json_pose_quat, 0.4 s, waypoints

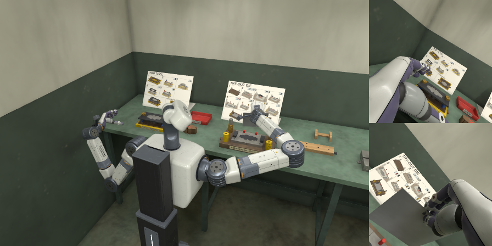R 678 -214 261, 66 4 -75, 69 37 62, 0, tips 14 38 123, 24 49 125, 6 48 124, -10 43 56, -22 42 51. L 268 519 254, 84 -49 -23, -54 -79 -28, 96, tips 15 12 123, 21 -106 124, 4 -106 125, -13 -107 122, -28 -104 102. Base. Camera -854 -591 1075, 75 43 -50, 49 -87 -3
{"right": {"position": [0.678, -0.214, 0.261], "rotation": [0.282, 0.518, 0.779, 0.213], "gripper": 0.000, "thumb": [0.014, 0.038, 0.123], "index": [0.024, 0.049, 0.125], "middle": [0.006, 0.048, 0.124], "ring": [-0.010, 0.043, 0.056], "little": [-0.022, 0.042, 0.051]}, "left": {"position": [0.268, 0.519, 0.254], "rotation": [0.074, 0.720, -0.314, 0.615], "gripper": 0.096, "thumb": [0.015, 0.012, 0.123], "index": [0.021, -0.106, 0.124], "middle": [0.004, -0.106, 0.125], "ring": [-0.013, -0.107, 0.122], "little": [-0.028, -0.104, 0.102]}, "base": [0.000, 0.000, 0.000]}

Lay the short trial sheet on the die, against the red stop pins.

{"right": {"position": [0.669, -0.196, 0.203], "rotation": [0.277, 0.500, 0.791, 0.219], "thumb": [0.015, 0.062, 0.112], "index": [0.021, 0.040, 0.121], "middle": [0.005, 0.033, 0.115], "ring": [-0.010, 0.043, 0.057]}, "left": {"position": [0.268, 0.519, 0.255]}}
